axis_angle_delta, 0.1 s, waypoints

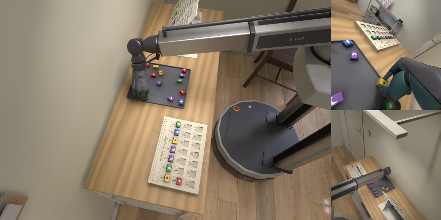R 746 289 40, 0 0 -100, -42 91 -1, 0, tips 15 33 121, 16 63 122, 7 33 79, -8 30 72, -17 31 62. Base. Camera 496 779 855, 14 -47 -87, -95 -31 1

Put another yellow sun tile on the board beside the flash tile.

position: -0.2 0.2 1.0; rotation: 0.10 -0.03 1.00 0.7; thumb: 0.1 1.4 -0.5; index: 0.2 -1.3 -0.4; middle: 0.0 -0.1 -0.3; ring: 0.0 -0.1 -0.3; little: 0.1 0.0 -0.3
base: -0.1 0.0 0.0
